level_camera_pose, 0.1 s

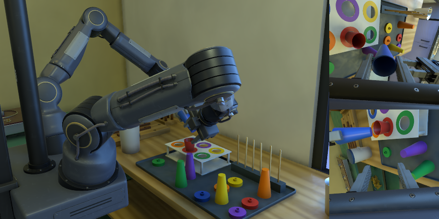R 75 396 1070, -35 65 67, 35 76 -55, 52. L 61 378 1220, 43 67 -60, 39 -74 -55, 42. Base. Camera 1380, -1 28 96, 100 4 0
R519599517465565567535576445052 L515594555543567440539426445042 B500500500

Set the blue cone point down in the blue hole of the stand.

R518601519470577557542564435052 L517595560536578449545437437037
